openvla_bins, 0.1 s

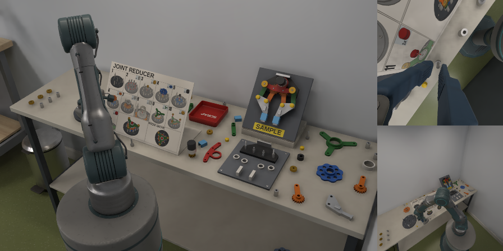R -385 -4 1739, 5 80 60, -26 58 -77, 17. Base. Camera 1911, -5 -81 -59

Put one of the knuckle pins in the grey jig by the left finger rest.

129 132 131 128 128 128 48 128 128 128
